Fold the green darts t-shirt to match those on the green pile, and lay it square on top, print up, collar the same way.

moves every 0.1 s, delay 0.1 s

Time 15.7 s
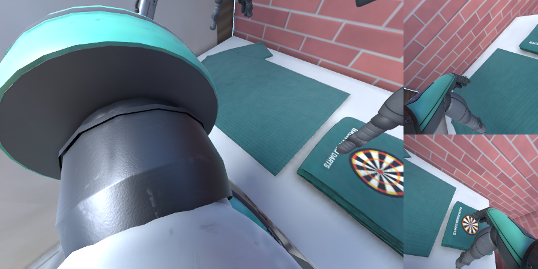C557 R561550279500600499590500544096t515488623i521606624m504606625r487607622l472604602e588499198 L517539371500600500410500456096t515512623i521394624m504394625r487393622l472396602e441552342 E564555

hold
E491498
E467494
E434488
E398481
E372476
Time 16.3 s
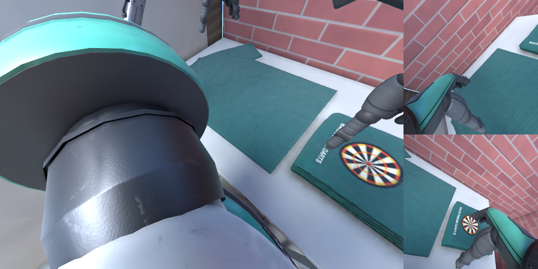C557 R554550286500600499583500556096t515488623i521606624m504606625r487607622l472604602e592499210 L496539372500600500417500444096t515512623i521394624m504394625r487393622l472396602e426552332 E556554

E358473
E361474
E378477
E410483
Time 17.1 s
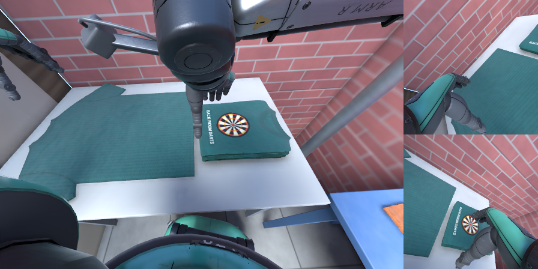C552 R499552306501600500518500598096t515488623i521606624m504606625r487607622l472604602e580501280 L398541325500600500482500402096t515512623i521394624m504394625r487393622l472396602e376553247 E510545

hold
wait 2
R507504502t500503501i500497501m500496500r500497500l500498501 L506505500r500504500l500502501
R514508505t500509502i500495501m500497500r500494500l500496502 L511511499t500490503i500505502m500503501r500506500l500504502
R520512508t500502501i500499501r500498500l500499500 L517517499t500498501i500502501m500502500r500502500l500501500
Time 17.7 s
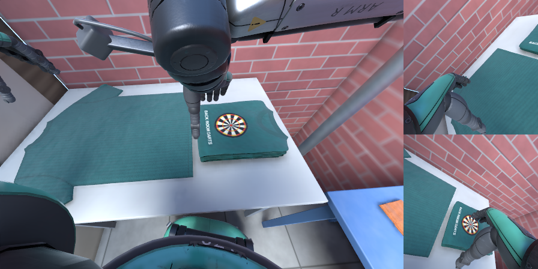C552 R500553306501600500517500598096t515490624i521604625m504604625r487605622l472603603e582502280 L399542325500600500482500402096t515512623i521394624m504394625r488396622l472397603e377555246 E510545

R523513509t500504500i500496500m500495500r500495500l500497502 L520520499t500496501i500506501m500507500r500504500l500503502
R526516510t500504500i500494500r500495500l500496503 L522523500t500497500i500504500m500509500r500505500l500505503
R529517511m500493500l500494503 L524525499t500495500i500505500m500506500
R531518512t500505500i500495500m500495500r500495500l501494503 L525527499i500504499m500504500r500505500l500503501
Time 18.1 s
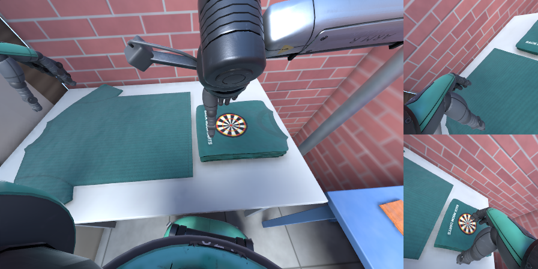C552 R509559310501600500517500598087t515497625i521597625m504599625r488598622l472598605e592506276 L406550324500600500482500402086t515505625i521405627m504403626r488402622l472402606e378559244 E510545

R532519512t500504500i500495500m500495500r500495500l500498501 L527528499t500495500i500502498m500504500r500505500l501504502
R533520512t500504500i500495500m500495500r500495500l500495502 L527528499t500496500i500502498m500504500r500505500l500505502
R533519513t500504500i500495500m500493500r500495500 L527528499t500494500i500505499m500507500r500505500l500505502
R532519512t500504500i500495500m500495500r500495500l500493502 L526528499t500491500i500503500m500505500r500505500
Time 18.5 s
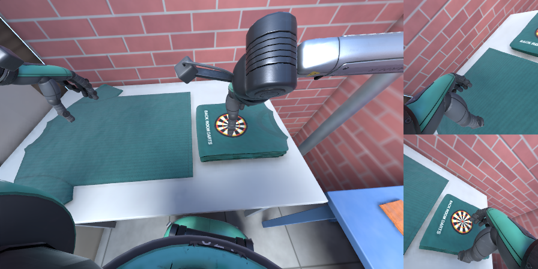C552 R522566315500600500517500599075t515502625i521591625m504592625r488592622l472593608e603512270 L417562324500600500482500402076t515499625i521409626m504407626r488408622l472408608e380563240 E510545

R530518511501501500500t500506500i500495500m500495500r500493500l501493501 L525526499t500494500i500505500m500506500r500507500l500506501
R527517510t500509500i500495500m500495500r500495500l501494500 L523524499m500505500l500504500
R525515510t500506500i500495500m500493500r500495500l500496500 L521521499t500495500i500506500m500507500r500505500l500503500e499499496
R522512509t500508500i500495500r500495500l500496500 L518518500t500491500i500509500r500505500l500503500e498497497
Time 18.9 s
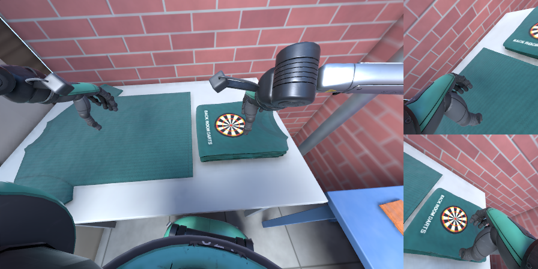C552 R533573319500600500518500598060t515510625i521584625m504585625r488585622l473584609e610517263 L427572324500600500482500402063t515492625i521414626m504415626r488415622l472415609e381564239 E510545

R518510507t500503500i500495500m500495500r500495500l500496500 L514515500t500497500i500504500m500505500r500505500l500504500
R510505504t500503500i500495500m500495500r500495500 L508509500t500497500i500504500m500505500r500505500l500504500
R504503501t500502500i500498500m500499500 Lt500498499i500503499m500501499l500503500
Rt501517497i500492499m500496499 Lt501483498i500510499m500504499
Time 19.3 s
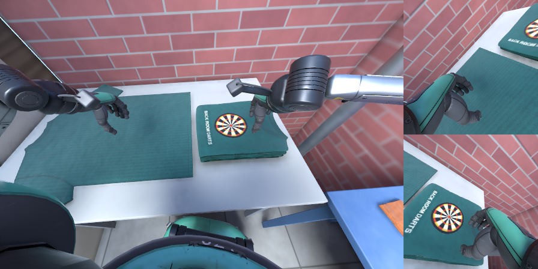C552 R539577322500600500518500598049t515515625i521578625m504578625r488579622l473580609e613519260 L432577324500600500482500402049t515486624i521422626m504422625r488421622l472419609e380564238 E510545

Rt500502500i500499500m500499500 Lt500498500i500501500m500501500
hold
B498502502
B492506509
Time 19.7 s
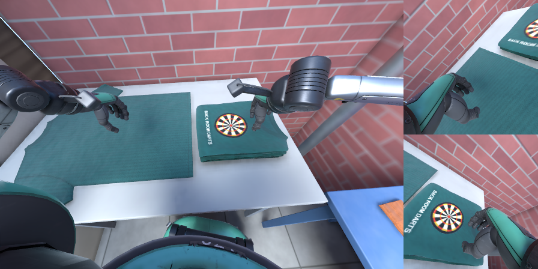C552 R539577322500600500518500598045t515518625i521577625m504577625r488578622l473580609e612519260 L431577324500600500482500402044t515483624i521424625m504423625r488422622l472420610e380564238 E510545

B482513519
B472519529
B464525536
B459528541
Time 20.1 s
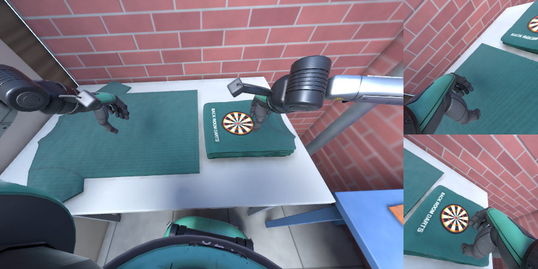C553 R539577322500600500518500598045t515517625i521577625m504577625r488578622l473580609e610519260 L431577323499600499482499402045t515483624i521423625m504423625r488422622l472420610e378564234 E510545

B457529544
B457528545
B460527542
B466524536
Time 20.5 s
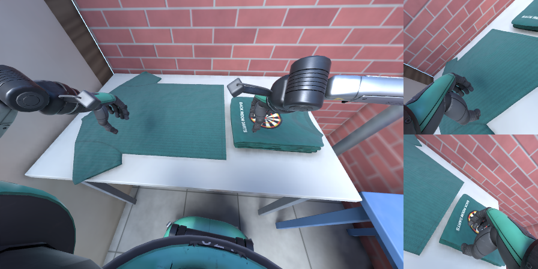C552 R539577322500600500518500598045t515517625i521577625m504577625r488578622l473580609e613519261 L432577324500600500482500402045t515483624i521423625m504423625r488422622l472420610e381564238 E510545

B474519528
B482512519
hold
hold
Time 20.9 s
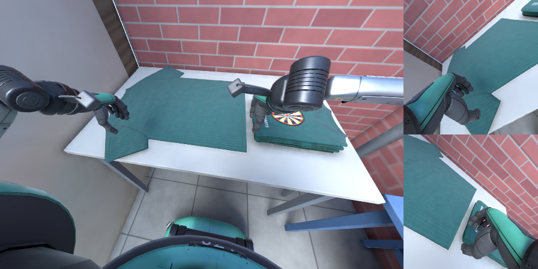C552 R540577322501600500518499598045t515517625i521577625m504577625r488578622l473580609e614519261 L432577324500600500482500402045t515483624i521423625m504423625r488422622l472420610e382564238 E510545

hold
hold
hold
hold
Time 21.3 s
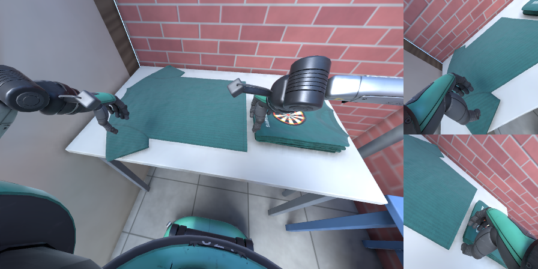C552 R539577322500600500518500598045t515517625i521577625m504577625r488578622l473580609e612519260 L431577324500600500482500402045t515483624i521423625m504423625r488422622l472420610e380564238 E510545

hold
hold
hold
hold
